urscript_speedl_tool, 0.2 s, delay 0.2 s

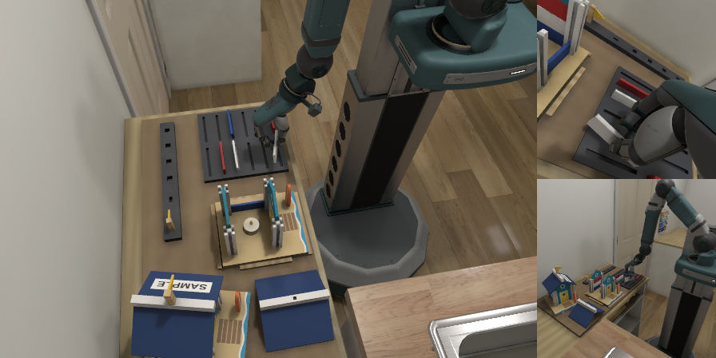R 20 788 633, 17 98 -13, -99 17 0, 3, tips 15 37 124, 21 56 125, 4 55 126. Base. Camera 1741, 0 83 56, 100 -1 0

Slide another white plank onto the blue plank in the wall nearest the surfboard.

speedl(in_tool([0.078, 0.003, -0.068, 0.22, 0.32, 0.60]), a=5)
rq_move(255)
set_thumb([0.000, 0.000, 0.000])
set_index([0.000, 0.000, 0.000])
set_middle([0.000, 0.000, 0.000])
set_base([0.000, 0.000, 0.00])
